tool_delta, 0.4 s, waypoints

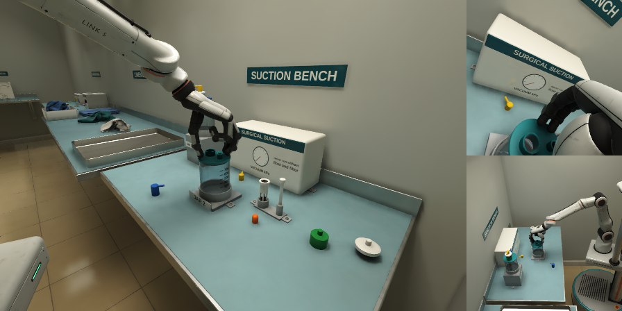R -60 224 643, 2 100 1, 94 -2 35, 65, tips 20 23 176, 34 109 178, 8 109 177, -14 57 94, -30 55 85. Base. Camera 393, 0 35 94, 100 -1 0

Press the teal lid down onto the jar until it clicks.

R497498522500500501497t501504500i499498500m501499500r500500499l501500499 B500500500
